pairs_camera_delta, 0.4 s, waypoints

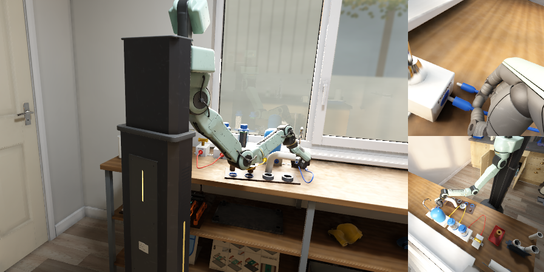R 549 184 1562, -4 84 55, 95 20 -24, 0, tips 20 48 129, 25 63 131, 8 54 75, -14 52 68. Base. Camera 542, 4 -97 -23

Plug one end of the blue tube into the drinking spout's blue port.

position x=+1 y=+0 z=+4 rotation rx=+0.4 ry=+0.0 rz=-0.2 thumb thumb_x=+7 thumb_y=+27 thumb_z=-19 index index_x=+6 index_y=-25 index_z=-20 middle middle_x=+0 middle_y=+0 middle_z=+0 ring ring_x=+0 ring_y=+0 ring_z=+0 | base forward=+0 left=+0 turn_left=+0.0
